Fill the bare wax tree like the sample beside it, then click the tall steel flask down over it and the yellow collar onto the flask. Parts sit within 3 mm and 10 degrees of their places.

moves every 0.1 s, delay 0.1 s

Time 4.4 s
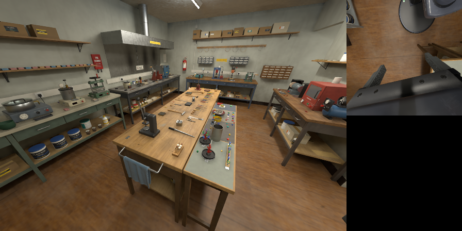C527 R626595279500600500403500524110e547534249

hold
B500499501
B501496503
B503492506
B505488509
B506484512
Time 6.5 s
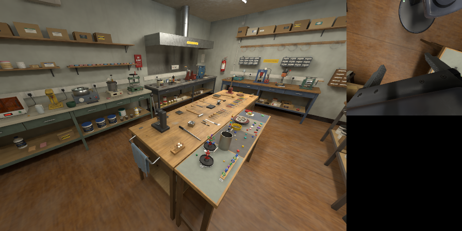C527 R626595279500600500403500524110e544534249

B524438547
B526436549
B526434550
B526433550
B526432551
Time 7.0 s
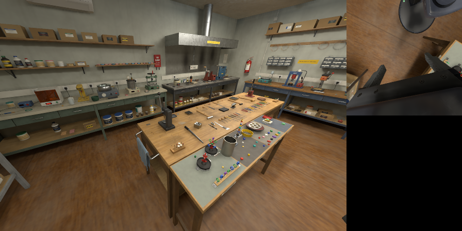C527 R626595279500600500403500524110e544534248

B527432552
B527432552
B527430553
B527431552
B527430553
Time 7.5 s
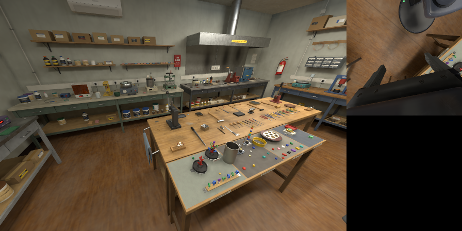C527 R626595279500600500403500524110e544534248

B527431552
B527432552
B526433551
B526433550
B525435548
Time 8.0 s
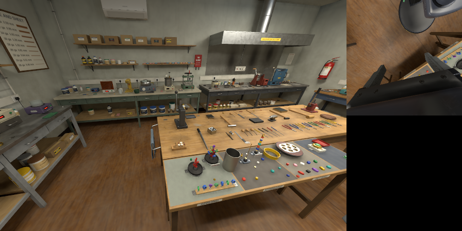C527 R626595279500600500403500524110e544534248

B524437548
B523439547
B523440546
B522442543
B522443542
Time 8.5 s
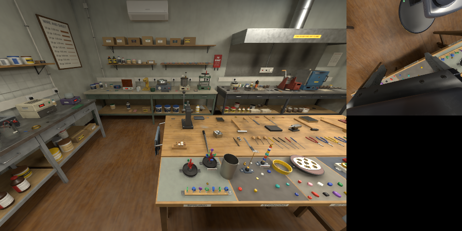C527 R626595279500600500403500524110e544534248

B520447540
B519449539
B518452537
B517454534
B516458531
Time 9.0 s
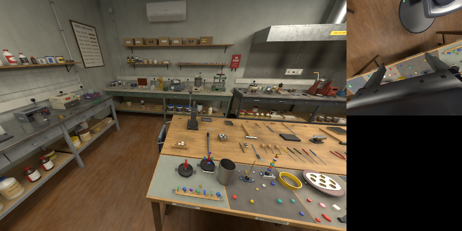C527 R626595279500600500403500524110e545534249

B515461530
B513464527
B511467524
B510471521
B509475519
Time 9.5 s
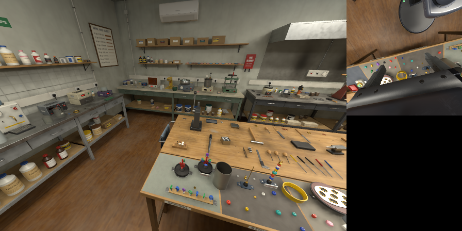C527 R626596279500600500403500524110e546534249

B508479516
B506483513
B505486510
B503490508
B502494505
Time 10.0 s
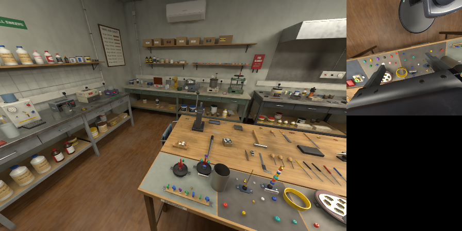C527 R626595279500600500403500524110e547534249

hold
hold
hold
hold
R498500501
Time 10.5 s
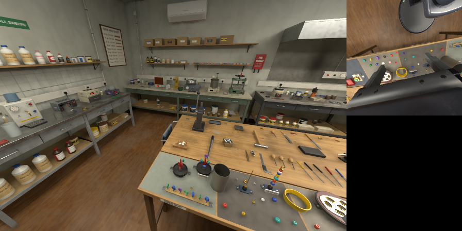C527 R626595279500600500403500524110e548534249

R489501507500499500500
R478502515500498500500
R466503522500497500500
R460504527500497500500
R457504529500497500500
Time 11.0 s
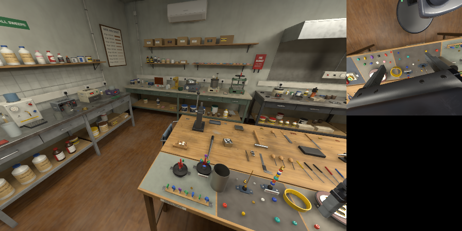C527 R615597286500600499402500521110e542534247

R457504529501496501500
R456505528501496501500
R456505528500496500500
R457504529500496500500
R456504530501496501500
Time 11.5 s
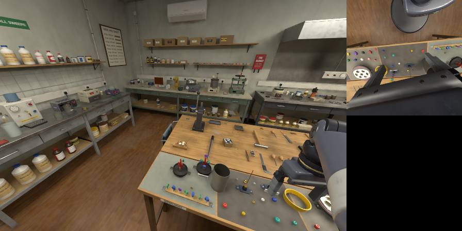C527 R591599303501600499401501513110e536534240

R456505530501496501500
R456505529501495501500
R457505529500495501500
R456504530500496501500
R457504530501496501500
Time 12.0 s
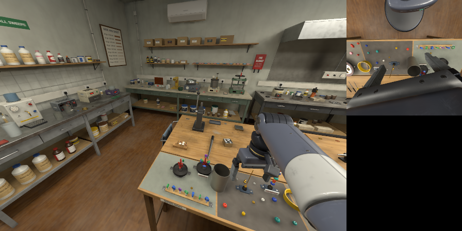C527 R567602319501600499400501505110e540534239

R456505530501496501500
R457505529500496501500
R457505529500496501500
R456505530501496501500
R457504529501496501500
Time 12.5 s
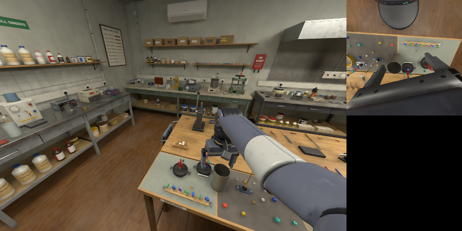C527 R544605335501600500400500498110e543534251

R462504526500497501500
R469504522500498501500
R481502513
R494500504501499500500
hold
